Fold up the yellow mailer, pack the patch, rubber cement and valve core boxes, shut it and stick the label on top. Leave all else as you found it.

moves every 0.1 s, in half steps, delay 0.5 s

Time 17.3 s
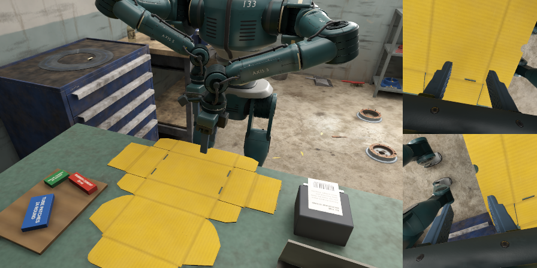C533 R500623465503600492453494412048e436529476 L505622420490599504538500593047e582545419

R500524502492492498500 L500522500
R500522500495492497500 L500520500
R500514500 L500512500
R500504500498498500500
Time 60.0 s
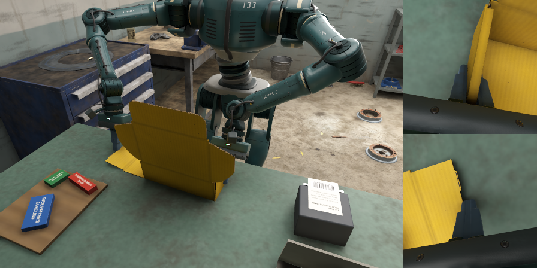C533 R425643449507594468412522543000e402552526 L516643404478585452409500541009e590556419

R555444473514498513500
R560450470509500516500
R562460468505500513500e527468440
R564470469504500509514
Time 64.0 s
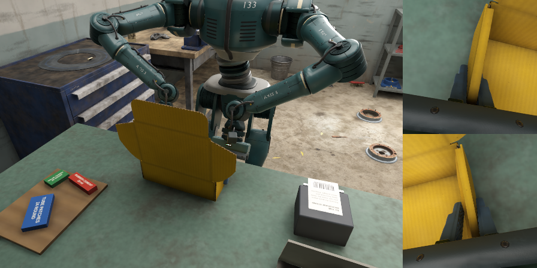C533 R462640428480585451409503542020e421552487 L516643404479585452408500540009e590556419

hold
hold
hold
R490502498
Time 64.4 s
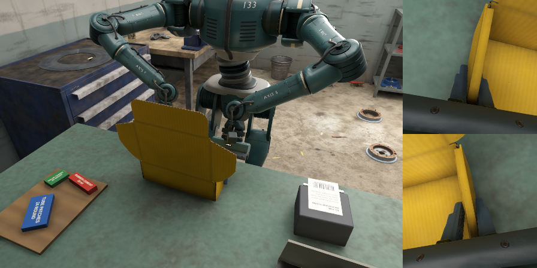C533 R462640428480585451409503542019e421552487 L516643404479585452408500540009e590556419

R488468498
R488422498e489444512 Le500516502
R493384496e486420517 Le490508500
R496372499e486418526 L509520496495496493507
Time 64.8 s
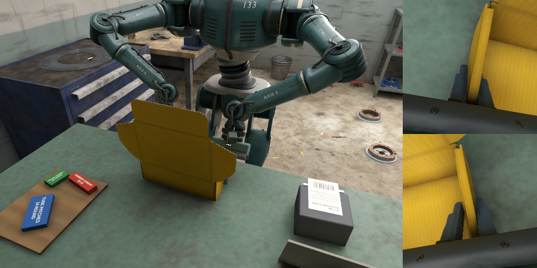C533 R462640428479585451409502542020e421552486 L516643404479585452408500540009e590556419

R491390504509500498500e482430535 L507520495495500495507
R479418510519500490490e475446548
R454454525536498475500e461478567
R432486539553496462485e454514574
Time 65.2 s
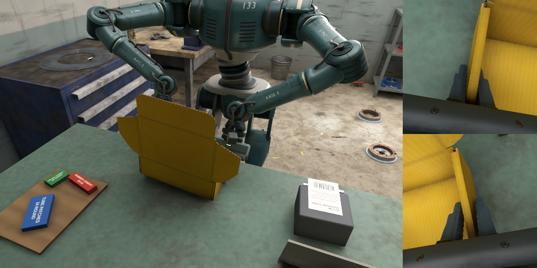C533 R460626428478585451409501542018e419542489 L515643404476585453409497541010e590556419

R432512543556494457500
R448528534545494462500
R473550519527496479500
R495566505
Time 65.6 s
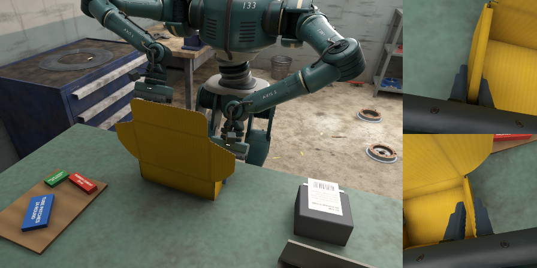C533 R456608431486592463409503542006e413531499 L515643404478585452409499540009e589556419

R504548499502500498500
hold
R500502498
hold
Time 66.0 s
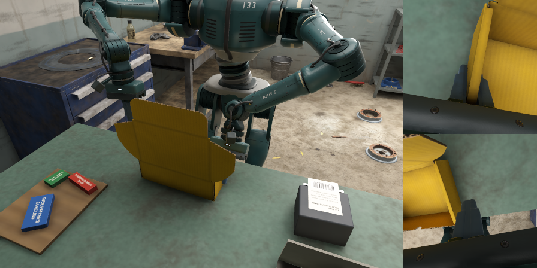C533 R445613439512599493410514541000e408538506 L515643404478585452409499540009e589556419

hold
hold
hold
R501502496
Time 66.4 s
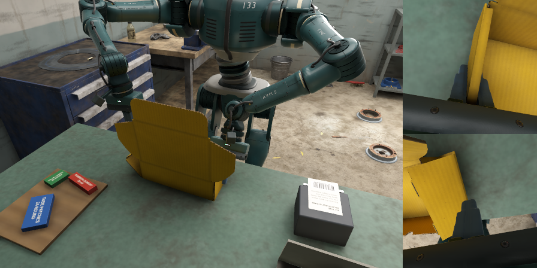C533 R445619439513599494410514541000e409541505 L515643404478585452409499540009e589556419

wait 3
R507502495497500493515
R511504494495500487530
R511506494495500485500
R512504492493500484535
R514504491493500484500
R514504493493500484533
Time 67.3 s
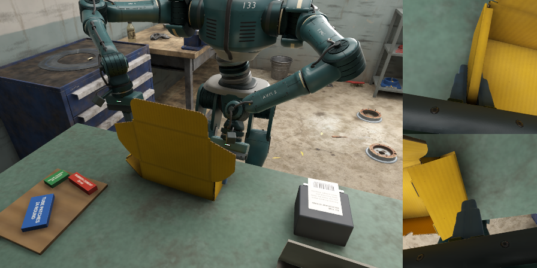C533 R446619438515599493410516541001e409542505 L515643404478585452409499540009e589556419

R512502492493500484500
R512502492494500482530
R512502492494500482500e496510509
R512504492493500484527
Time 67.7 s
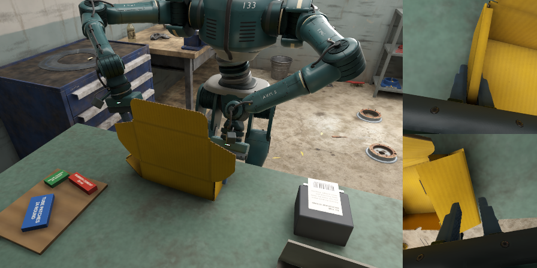C533 R449620437526596488413528540037e407545508 L515643404478585452409499540009e589556419

R512504492493500484500
R514502493493500484524
R514502493493500484500
R514506493493500484500
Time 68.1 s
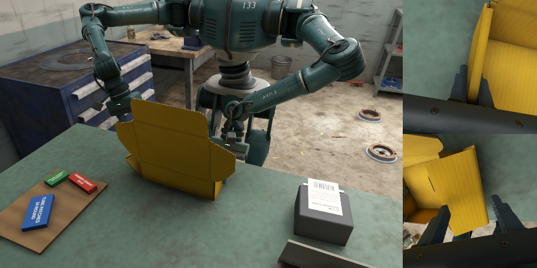C533 R451620436537591483417541538073e406548511 L515643404478585452409499540009e589556419

R514526493495500485500
R517542489495500485493
R519536490493500484500
R519516490491502484486
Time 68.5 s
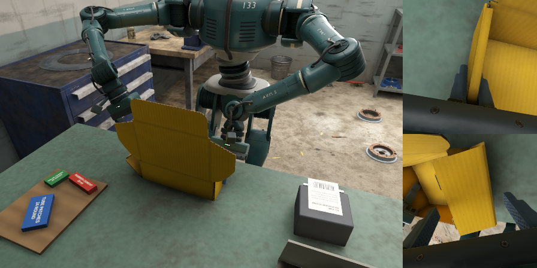C533 R454621435547585478422552535106e406551513 L515643404478585452409499540009e589556419

R518504492494502489500
R518500492499500496488
R517498489502500502500
R517500489504500509485e505480478
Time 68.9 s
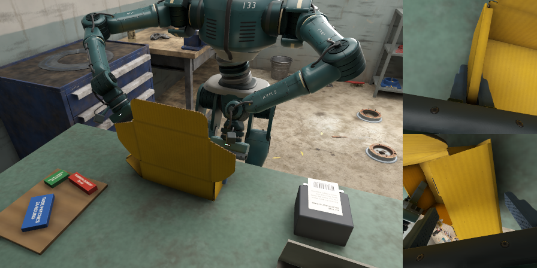C533 R457627433557578475429562533099e406557513 L515643404478585452409499540009e589556419

R521506490510500522500
R525510489515500534490
R529516488519498543490 L502518498
R527520487521500547490
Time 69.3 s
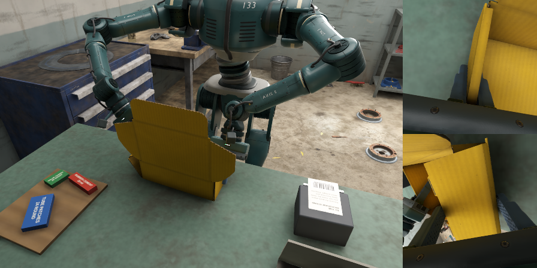C533 R460627432560576473431566532081e407559512 L515643404478585452408499540009e589556419

R521524486509502545490
R511532488496504540490
R502538488487506534490
R496540491481506531490
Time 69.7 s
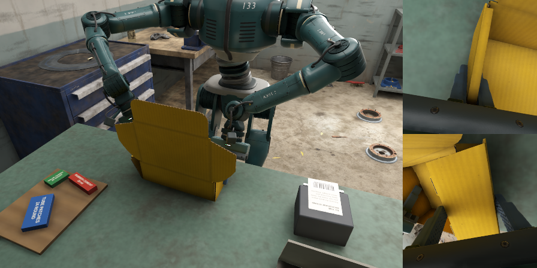C533 R463629430539590482418543538074e411550500 L515643404479585452408500540009e589556419

R492540490474506527490e514514483 Le500514502
R486544491472506527490e506532489
R479542493472506527490
R477538495474504527490
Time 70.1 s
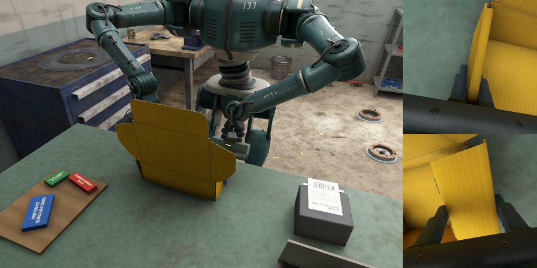C533 R466634429508598484410514541069e420544487 L515643404479585452408500540009e589556419

R474528497479504522490
R477512495483504515467e497526505
R484500499488504508500
R484498499491504506470
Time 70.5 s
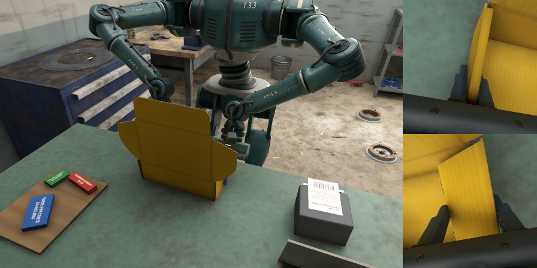C533 R466638427490593464408505540061e423547484 L515643404479585452408500540009e589556419

R488498499
R492498500500500502490
R498496500500498500492
R498496500500500500492
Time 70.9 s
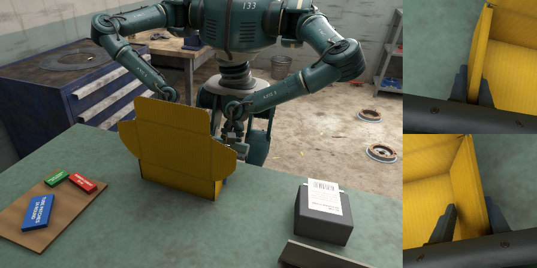C533 R462642427479586453409500541033e422552485 L515643404478585452409499540009e589556419

R502498498500500498495
R503498497500500498495
R503498497500500498495
hold
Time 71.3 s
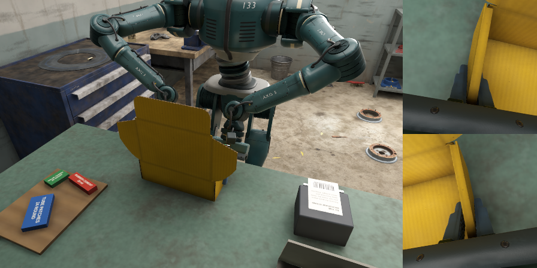C533 R460641428477585452409499542011e421552486 L515643404478585452408499540009e589556419

hold
hold
R502514498498500498507
R502526498 L506520499496500499500
R502528498 L504520499
